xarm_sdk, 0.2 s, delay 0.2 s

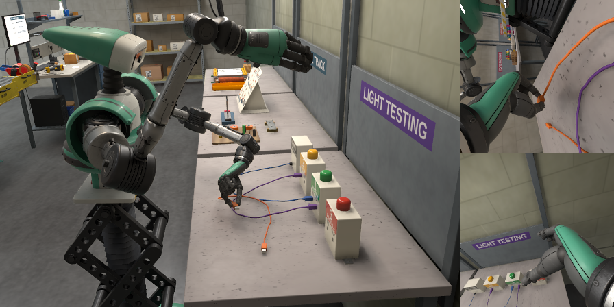R 493 -374 591, 38 72 -57, 92 -36 16, 96, tips 15 -12 123, 21 106 124, 4 106 125, -13 107 122, -28 104 102. L 382 -70 78, 18 -67 -72, 96 27 -1, 3, tips 15 -34 124, 16 -59 126, 7 -45 63, -10 -41 57, -22 -41 52. Base. Camera 350 -1303 733, 2 93 -36, 100 -4 -4
right.set_servo_cartesian([492.9, -373.8, 591.2, 164.0, -53.5, 81.7])
right.set_gripper_position(850)
right.move_thumb(14.9, -12.0, 123.1)
right.move_index(21.1, 105.6, 124.2)
right.move_middle(3.9, 106.3, 125.3)
right.move_ring(-12.5, 106.7, 121.6)
right.move_little(-28.1, 104.4, 102.2)
left.set_servo_cartesian([382.0, -69.7, 78.5, -179.2, 43.6, 106.2])
left.set_gripper_position(28)
left.move_thumb(15.2, -33.7, 124.3)
left.move_index(15.6, -59.0, 125.5)
left.move_middle(6.7, -44.8, 63.0)
left.move_ring(-10.1, -41.2, 57.0)
left.move_little(-21.7, -41.1, 51.6)
base.move(0.0, 0.0, 0.0)

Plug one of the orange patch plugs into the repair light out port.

right.set_servo_cartesian([493.0, -374.0, 591.2, 164.0, -53.5, 81.7])
left.set_servo_cartesian([450.8, 0.6, 85.2, -178.6, 43.3, 130.7])
left.set_gripper_position(0)
left.move_thumb(17.0, -51.3, 118.6)
left.move_index(18.7, -43.7, 119.9)
left.move_middle(6.7, -44.8, 62.8)
left.move_ring(-9.8, -42.6, 55.6)
left.move_little(-21.5, -41.6, 51.0)
